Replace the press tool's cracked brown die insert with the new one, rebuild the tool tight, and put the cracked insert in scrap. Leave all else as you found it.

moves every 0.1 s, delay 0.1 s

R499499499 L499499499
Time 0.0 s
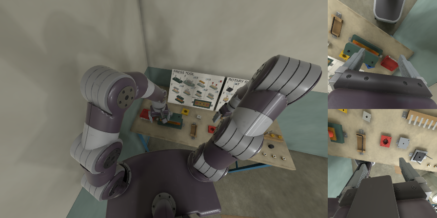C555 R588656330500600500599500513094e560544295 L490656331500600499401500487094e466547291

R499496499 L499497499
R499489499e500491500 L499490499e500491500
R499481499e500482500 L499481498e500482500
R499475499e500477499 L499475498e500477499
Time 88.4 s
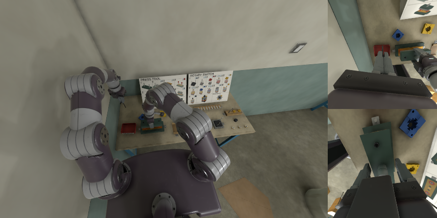C555 R472701350500600501488499599056e495585319 L423659372500600500598500481004e434567312

R501500499500500500490
R501500500500500500490
R501500499500500500490
hold
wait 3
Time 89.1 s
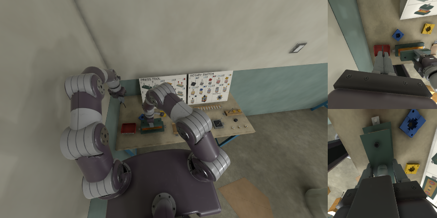C555 R472701350500600501488500599056e496585319 L423659372500600500598500481004e434567312

R501488499
R501479499
R500479500
hold
R501486499
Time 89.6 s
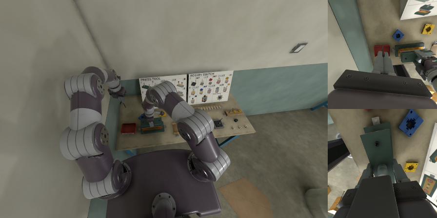C556 R473697349501600500488500599056e497581317 L423659371500600500598500481004e434566311

hold
R500491500
R502494499
R507488498
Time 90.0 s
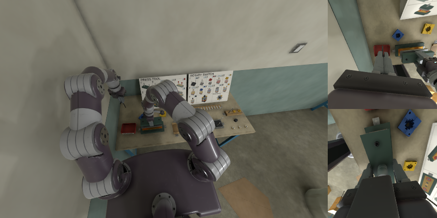C556 R473696350501600500488500599056e497580317 L423659371500600500598500481004e434566311

R516483497
R532486494
R546491492
R553494490500500500500
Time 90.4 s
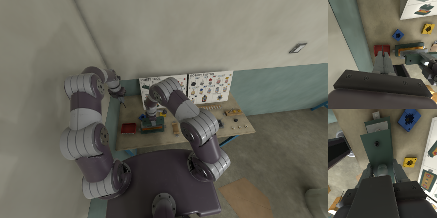C556 R482693348500600501488499599056e504574317 L423659371500600500598500481004e434566311

R554494491
R555494491
R555495490
R554495490
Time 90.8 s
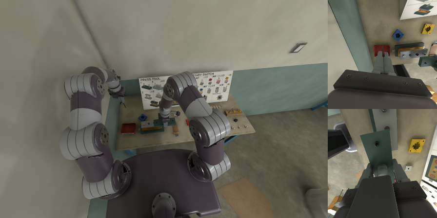C556 R504692345500600501487499599056e517570318 L423659371500600500598500481004e434566311

R554494490
R554494490
R554495490
R554495490
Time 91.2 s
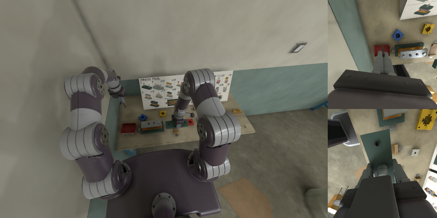C556 R527693341500600501487499599056e532568319 L423659371500600500598500481004e433566311

R552495491
R549497491
R544502492
R530514494
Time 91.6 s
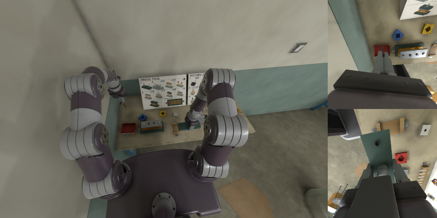C556 R549693337500600501487499599056e548568319 L423659371500600500598500481004e433566312

R516526496
R505538498
R500543499
R499540497e505544523 Le500502501
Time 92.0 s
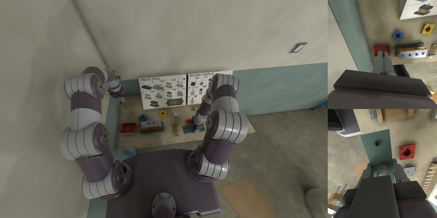C556 R555709337500600501488499599056e553584326 L423659372500600500598500481004e433566312

R499530498
R499518498
R499508498
R498503497
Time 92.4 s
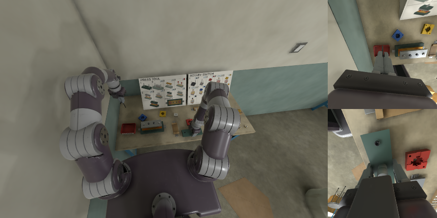C556 R555723336500600501488499599056e554595331 L423659371500600500598500481004e433567311

R498502498
hold
hold
hold
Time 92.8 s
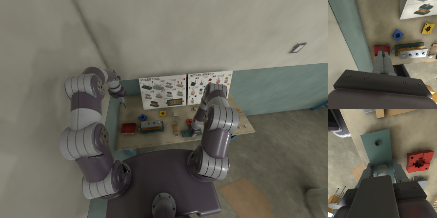C555 R556724337500600501488500599056e554596332 L423659372500600500598500481004e433567312

R499501499
R499506499501500500516
R499504499
R499500498
